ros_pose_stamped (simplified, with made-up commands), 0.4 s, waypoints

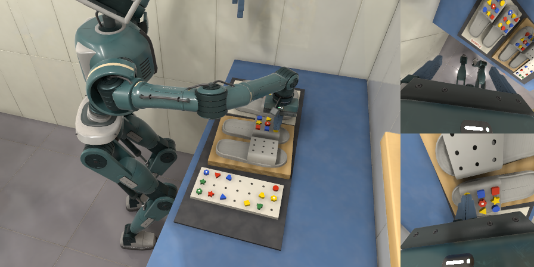R 585 -207 104, -1 0 -100, -95 32 1, 0. L 485 168 383, 0 0 -100, 0 -100 0, 110. Base. Camera 242 -1096 971, 5 71 -70, 100 -9 -1
right_pose: {position: {x: 0.5846, y: -0.2067, z: 0.1040}, orientation: {x: 0.582, y: -0.813, z: -0.002, w: 0.002}}
right_gripper: {position: 0.0000}
left_pose: {position: {x: 0.4853, y: 0.1676, z: 0.3829}, orientation: {x: 1.000, y: 0.001, z: 0.000, w: 0.001}}
left_gripper: {position: 0.1100}
base: {forward: 0.0000, left: 0.0000, turn_left: 0.000}

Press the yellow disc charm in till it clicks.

right_pose: {position: {x: 0.5846, y: -0.2067, z: 0.0970}, orientation: {x: 0.583, y: -0.812, z: -0.004, w: 0.002}}
base: {forward: -0.0001, left: 0.0001, turn_left: 0.000}
